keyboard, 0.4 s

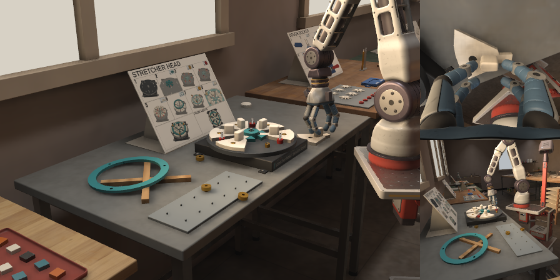R 384 541 1594, 7 99 -15, 90 1 44, 42, tips 18 -29 147, 18 29 147, -18 29 146, -18 -28 146. Base. Camera 584, -1 34 94, 100 2 0

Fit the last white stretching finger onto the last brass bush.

> f2 x7 thumb 0 4 0 index 0 -5 0 middle 0 -3 0 ring 0 2 0
